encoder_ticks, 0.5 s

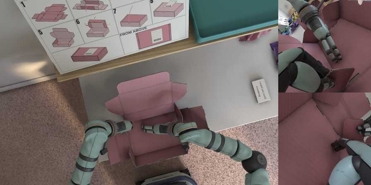R joints 69 36 -47 90 86 -72 -6, 588 -23 -2, 19 -3 -98, 22 98 1, 81, tips 17 -32 88, 19 110 90, 5 110 91. L joints 77 40 -36 69 121 -99 -23, 624 115 69, 1 0 -100, -2 100 0, 0, tips 12 -32 104, 18 -41 105, 3 -43 105. Torso joints 130. Base. Camera 647 51 1184, 9 -2 -100, -25 -97 0
2833,2462,1510,3067,3032,1233,1982,81,17,-32,88,19,110,90,5,110,91,2920,2503,1639,2838,3426,924,1786,0,12,-32,104,18,-41,105,3,-43,105,130,0,0,2048

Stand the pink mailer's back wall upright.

2867,2420,1517,2936,3062,1243,1892,81,10,-29,90,17,109,91,3,105,94,2808,2531,1681,3048,3145,1121,1735,0,18,-70,79,15,-16,90,5,-29,97,129,0,0,2048
